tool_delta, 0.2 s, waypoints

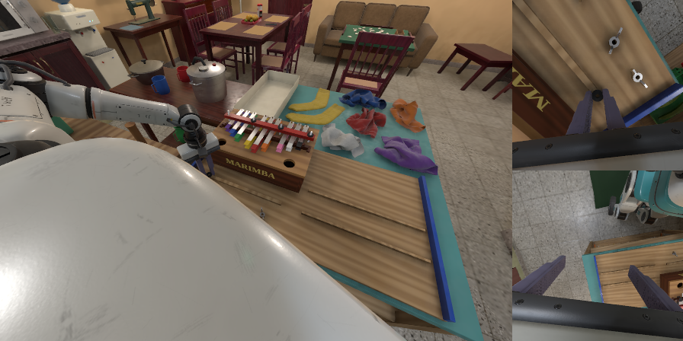R 393 85 -114, 0 100 0, -74 0 67, 128. L -193 548 420, 0 100 0, -81 0 -59, 21. Base. Head 42 52. Camera 581, 0 78 62, 100 0 0

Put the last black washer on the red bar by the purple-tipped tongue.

R499501500 L499499483500500499479 E499500
